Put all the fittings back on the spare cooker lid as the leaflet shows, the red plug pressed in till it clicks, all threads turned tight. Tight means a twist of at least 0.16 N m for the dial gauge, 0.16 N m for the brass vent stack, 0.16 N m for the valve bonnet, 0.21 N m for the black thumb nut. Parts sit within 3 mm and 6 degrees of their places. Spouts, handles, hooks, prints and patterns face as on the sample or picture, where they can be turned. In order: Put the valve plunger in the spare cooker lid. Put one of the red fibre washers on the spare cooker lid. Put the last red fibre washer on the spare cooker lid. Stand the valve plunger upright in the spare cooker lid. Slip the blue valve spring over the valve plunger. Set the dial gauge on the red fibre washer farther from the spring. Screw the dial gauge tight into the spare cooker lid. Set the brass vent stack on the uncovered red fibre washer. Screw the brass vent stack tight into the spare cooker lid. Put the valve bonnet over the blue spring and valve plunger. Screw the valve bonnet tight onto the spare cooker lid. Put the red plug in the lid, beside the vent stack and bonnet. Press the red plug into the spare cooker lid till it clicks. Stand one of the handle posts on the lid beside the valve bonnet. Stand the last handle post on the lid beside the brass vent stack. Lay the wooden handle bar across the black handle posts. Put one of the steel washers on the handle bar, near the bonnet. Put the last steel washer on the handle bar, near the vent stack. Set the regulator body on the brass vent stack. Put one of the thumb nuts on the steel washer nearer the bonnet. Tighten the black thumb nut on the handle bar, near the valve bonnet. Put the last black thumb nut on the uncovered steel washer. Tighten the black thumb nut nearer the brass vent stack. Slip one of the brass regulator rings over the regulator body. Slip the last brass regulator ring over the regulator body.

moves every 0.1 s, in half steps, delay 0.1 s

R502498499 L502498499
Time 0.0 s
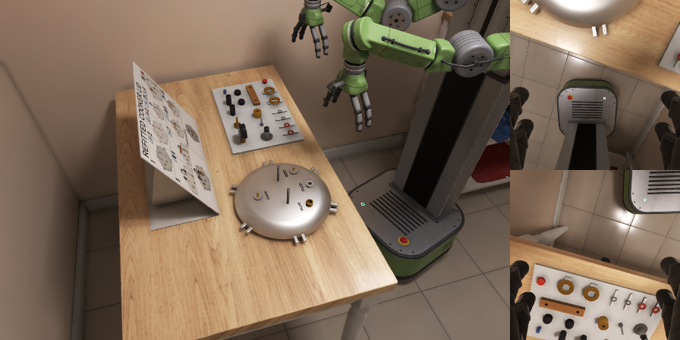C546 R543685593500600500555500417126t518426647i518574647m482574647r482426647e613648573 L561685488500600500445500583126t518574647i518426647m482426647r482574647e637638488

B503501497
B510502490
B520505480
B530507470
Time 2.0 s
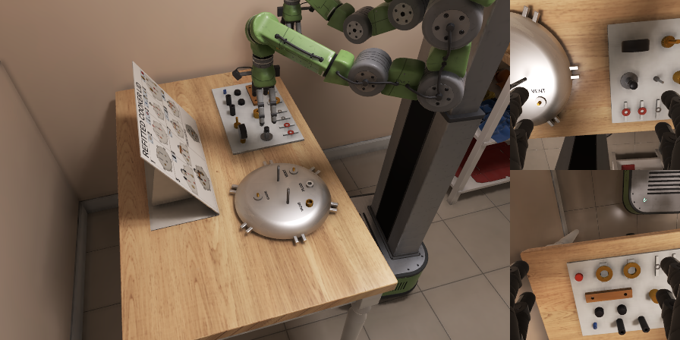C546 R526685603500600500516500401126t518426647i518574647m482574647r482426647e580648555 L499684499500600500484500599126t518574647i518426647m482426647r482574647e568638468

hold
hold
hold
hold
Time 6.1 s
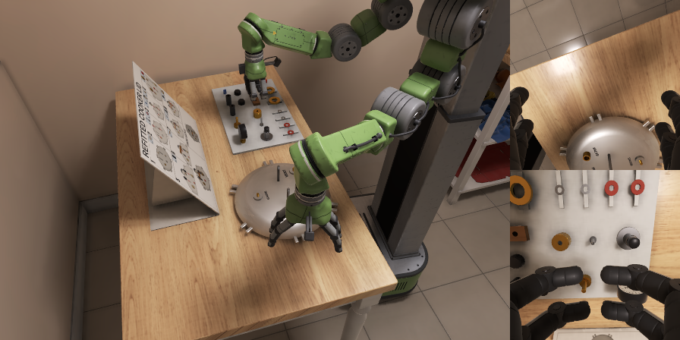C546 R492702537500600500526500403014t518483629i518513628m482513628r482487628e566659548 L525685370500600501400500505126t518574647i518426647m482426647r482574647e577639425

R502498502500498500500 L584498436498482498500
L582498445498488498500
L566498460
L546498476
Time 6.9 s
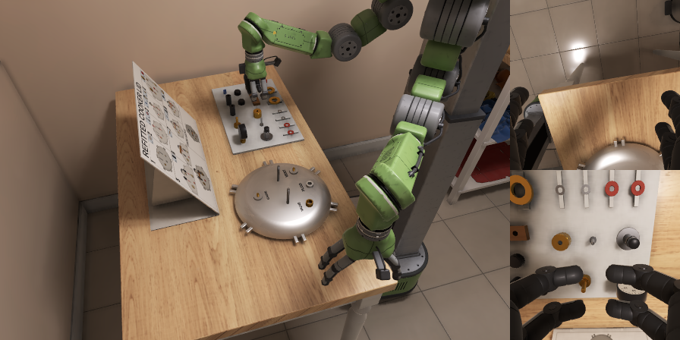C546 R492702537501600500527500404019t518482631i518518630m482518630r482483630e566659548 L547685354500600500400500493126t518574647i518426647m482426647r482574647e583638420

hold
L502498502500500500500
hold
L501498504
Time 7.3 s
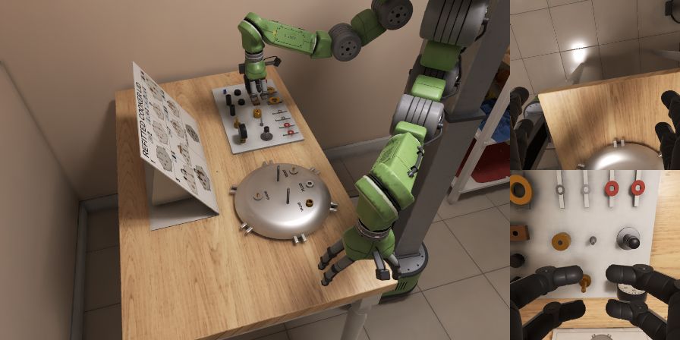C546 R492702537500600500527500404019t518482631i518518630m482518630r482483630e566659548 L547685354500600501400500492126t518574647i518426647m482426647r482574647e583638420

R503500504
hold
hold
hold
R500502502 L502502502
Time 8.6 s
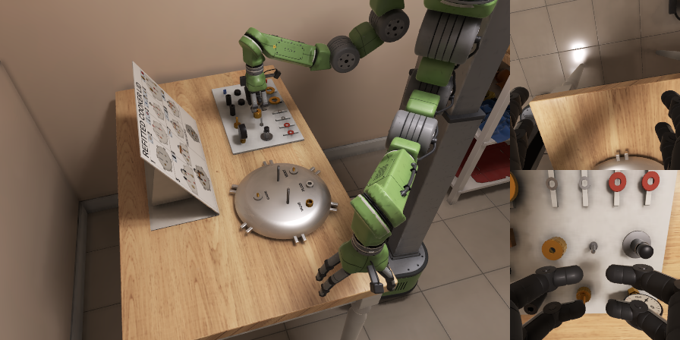C546 R492715537500600500527500404019t518482631i518518630m482518630r482483630e566671548 L547698354500600501400500492126t518574647i518426647m482426647r482574647e583651420

Re498504498 Le498502498
hold
hold
R501514504t500502500i500499500m500499500r500501500
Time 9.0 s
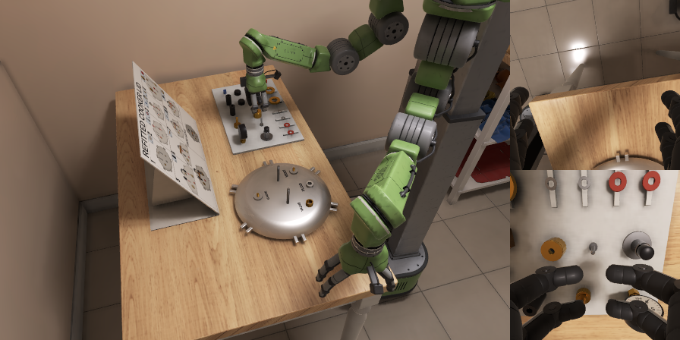C546 R492715537500600500527500404019t518482631i518518630m482518630r482483630e566671548 L547698354500600501400500492126t518574647i518426647m482426647r482574647e583651420

R501530506t500506498i500492497m500492497r500508497
R501542506498500502500t500503500i500498500m500498500r500502500
R501550504t500504498i500494497m500494497r500506497
R502552502t500509495i500487493m500487493r500513493
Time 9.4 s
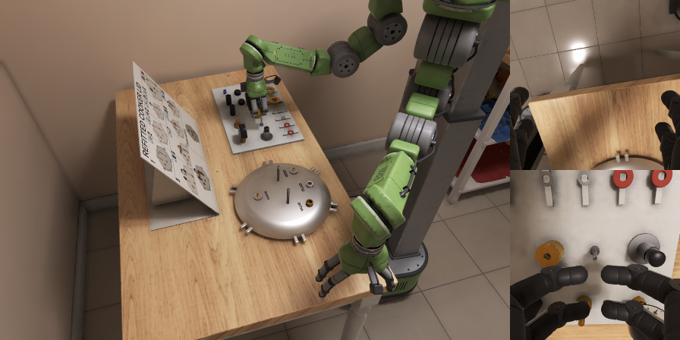C546 R492724538500600500527500404011t518487630i518513629m482513629r482487629e567676548 L547698354500600501400500492126t518574647i518426647m482426647r482574647e583651420

R502548502t500499501i500501502m500501502r500499502
R502538502i500505503m500505503r500495503
R500526500
R502518502i500508506
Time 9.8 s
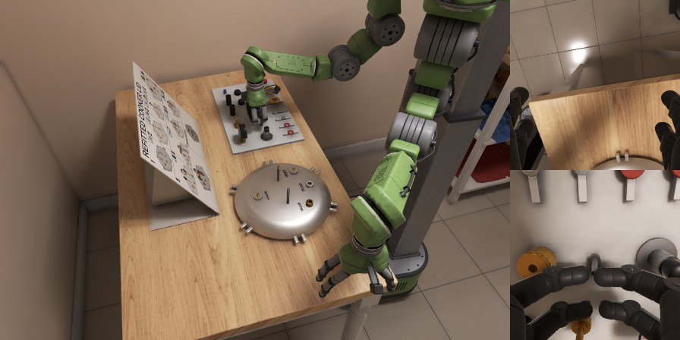C546 R492731538499600500527500404005t518486630i518507623m482513630r482487630e568678548 L547698354500600501400500492126t518574647i518426647m482426647r482574647e583651420

Ri500510510m500501501
Ri500512512
Ri500514513
Ri500516514
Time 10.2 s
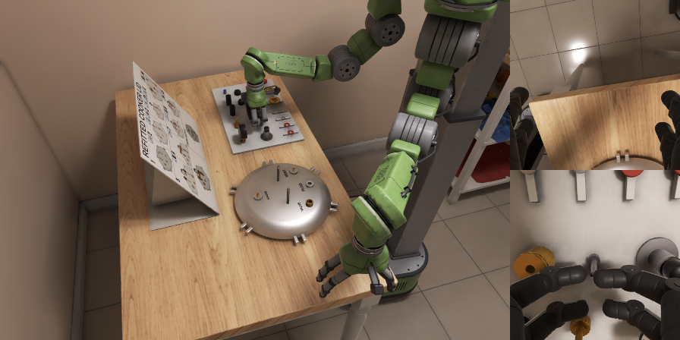C546 R491731538499600500527500404006t518486631i518507623m482514631r482486630e567678548 L547698354500600501400500493126t518574647i518426647m482426647r482574647e583651420

Rt500506500i500505510m500495500r500504501
Ri500503508
Ri500502507m500495500r500505500
Rt500500499i500502508m500495500r500505500
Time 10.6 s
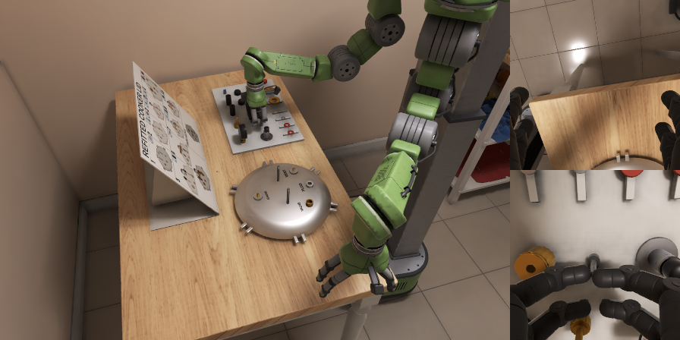C546 R492731538500600500527500404001t518489631i518506623m482510631r482489631e567678548 L547698354500600501400500492126t518574647i518426647m482426647r482574647e583651420

Rm500495500r500505500
Rt500500499m500495500r500505500
Ri500503508
Ri500503508r500503499
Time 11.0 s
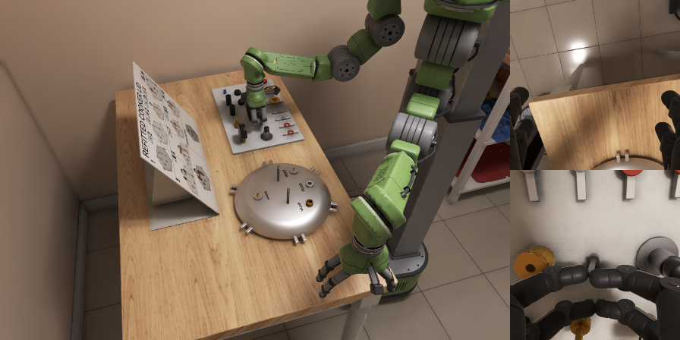C546 R491731538500600500527500404000t518487631i518503623m482506632r482493632e567678548 L547698354500600501400500492126t518574647i518426647m482426647r482574647e583651420

Ri500503508
Ri500503508
Ri500503508
Ri500503508
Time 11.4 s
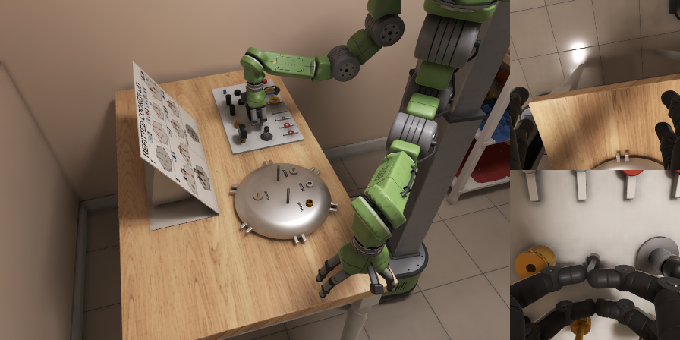C546 R491731538499600500527500404000t518486632i518502623m482506632r482493632e567678548 L547698354500600501400500492126t518574647i518426647m482426647r482574647e583651420

hold
Rt500504498i500506507m500495497r500504497
Rt500507496i500503505m500492495r500507495
Rt500509496i500501505m500490494r500510494
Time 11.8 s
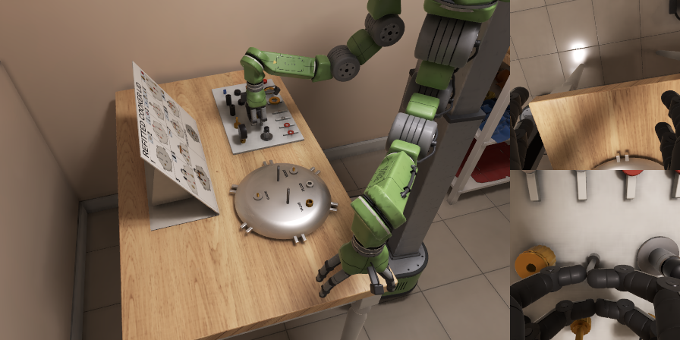C546 R491731538499600500527500404000t518486631i518502622m482505631r482494631e567678548 L547698354500600501400500492126t518574647i518426647m482426647r482574647e583651420

Rt500508496
Ri500500505
hold
Rt500503498i500503507m500494497r500506497 L501498504
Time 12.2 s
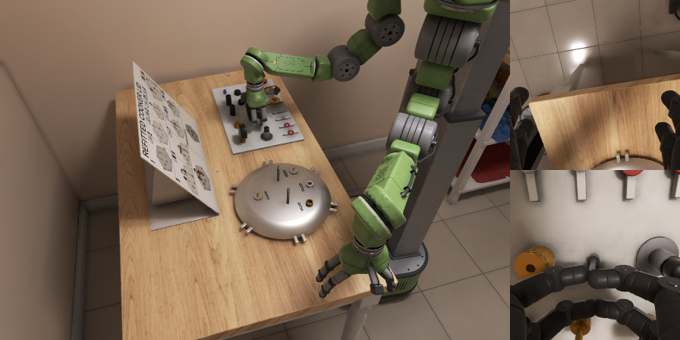C546 R491731538499600500527500404000t518488631i518502622m482505631r482494631e567678548 L547698354500600501400500492126t518574647i518426647m482426647r482574647e583651420

hold
R505502503
R506484501
R510460486t500504498i500502505m500493496r500507496
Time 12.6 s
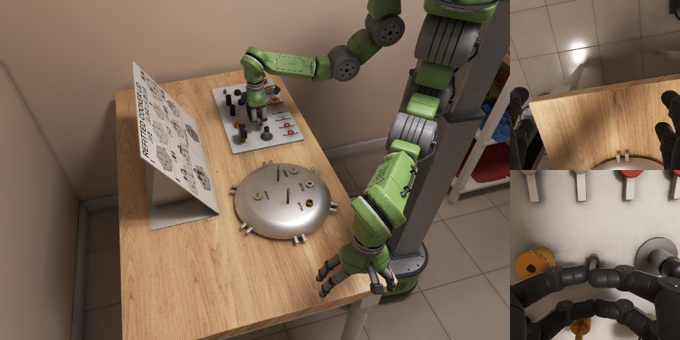C546 R492730538500600500527500404000t518490630i518504627m482505631r482494631e568678548 L547698354500600501400500492126t518574647i518426647m482426647r482574647e583651420

R515436459t500503499i500500501r500508496
R527432432t500503499i500498500m500492496r500509496
R532442415t500504498i500497499m500491495r500510495
R522468441t500504498i500496498m500490494
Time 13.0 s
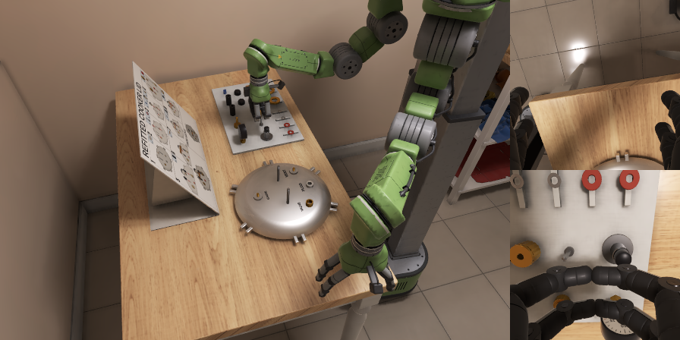C546 R497717524499600500527500404000t518492629i518504628m482505631r482494631e569674545 L547698354500600501400500492126t518574647i518426647m482426647r482574647e583651420

R508490478t500504498i500496498r500510494
hold
Rm500491494
Rt500499500i500501501m500496497r500504497
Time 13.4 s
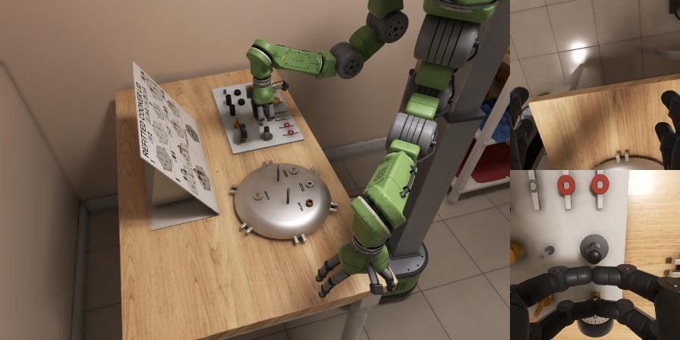C546 R497716521500600500527500404000t518492629i518504628m482505631r482494631e568674545 L547698354500600501400500492126t518574647i518426647m482426647r482574647e583651420

Rt500499500
R501498506m500497498r500503498
R494500523t500498500i500504501m500502499r500498499
R488508545t500493501i500510502m500510500r500490500
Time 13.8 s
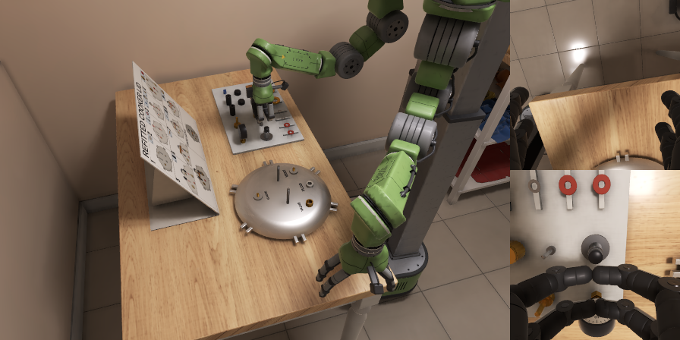C546 R497716523500600500527500404000t518490630i518506629m482506631r482493631e568673545 L547698354500600501400500492126t518574647i518426647m482426647r482574647e583651420

R480530569t500491501i500512502m500513500r500487500
R479548575m500511500
R485550555t500497500r500494500
R493540530
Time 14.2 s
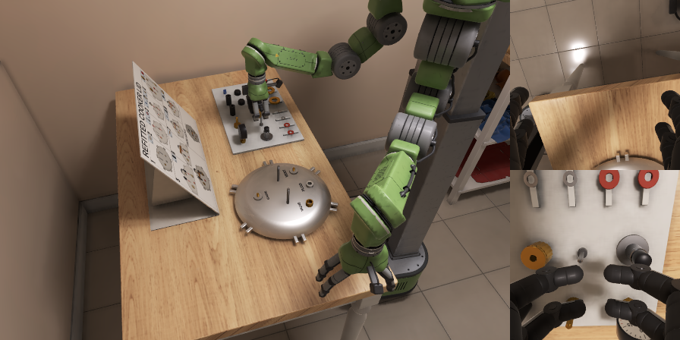C546 R493724536500600499527499404019t518482631i518517631m482518631r482481631e568676548 L547698354500600501400500492126t518574647i518426647m482426647r482574647e583651420

R498520513
hold
Rm500499500r500501500
hold
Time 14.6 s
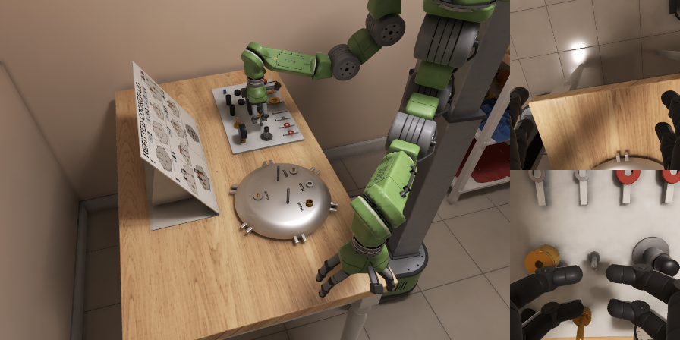C546 R492727538500600500527500404020t518482631i518518631m482519631r482481631e568677548 L547698354500600501400500492126t518574647i518426647m482426647r482574647e583651420

R500502502
R498514502502500500500
R498524502
R500526500
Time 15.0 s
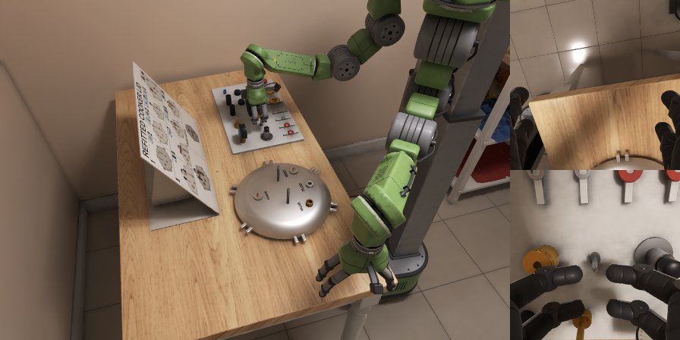C546 R492730538500600501527501404020t518482631i518518631m482518631r482482631e567678548 L547698354500600501400500492126t518574647i518426647m482426647r482574647e583651420

R502520502
R502510502
hold
hold
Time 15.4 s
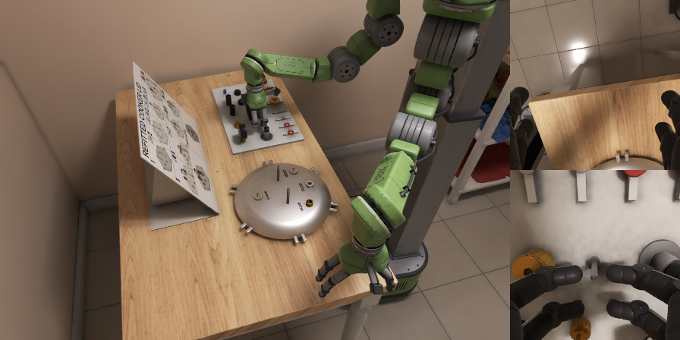C546 R492733538500600501527501404020t518482631i518518631m482518631r482482631e568679548 L547698354500600501400500492126t518574647i518426647m482426647r482574647e583651420

Rt500501500i500498500m500499500r500501500
Rt500505500i500495500m500495500r500505500
Ri500495500
Rt500504500i500495500m500495500r500505500
Rt500503500i500495500m500495500r500505500
Rt500503500i500495500m500495500r500505500
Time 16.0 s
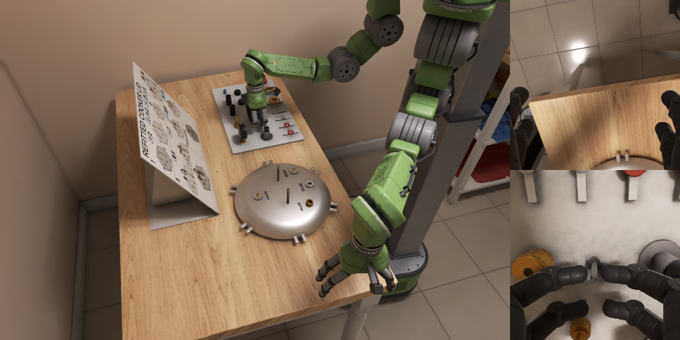C546 R492733538500600501527501404010t518487631i518512631m482513631r482487631e568679548 L547698354500600501400500492126t518574647i518426647m482426647r482574647e583651420

Rt500503500i500495500m500495500r500505500
Rt500504500i500494500m500495500r500505500
Rt500499500i500499500m500495500r500505500
Rt500501499i500497498m500499499r500501499
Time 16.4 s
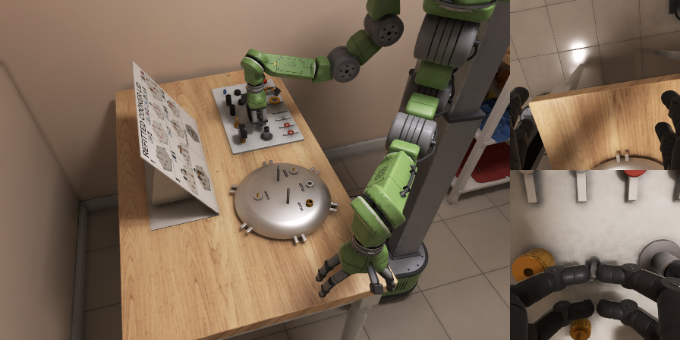C546 R492733538500600501527501404003t518490631i518508632m482508631r482492631e568679548 L547698354500600501400500492126t518574647i518426647m482426647r482574647e583651420

Rt500503497i500494496m500497497r500503497
Rt500506496i500492494m500494495r500506495
Ri500492495m500493496r500507496
Rt500506497i500491495
